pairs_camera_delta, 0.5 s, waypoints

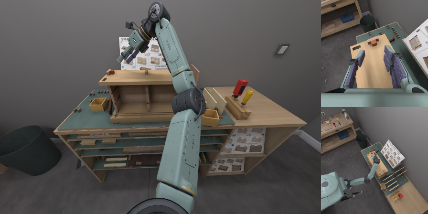R -185 -244 543, -74 45 50, 29 -46 84, 51. Base. Camera 509, 0 -80 -60

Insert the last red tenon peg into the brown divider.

position x=+78 y=+0 z=-23 rotation rx=-10.8 ry=+18.7 rz=+17.8 | base forward=+0 left=-1 turn_left=+0.0
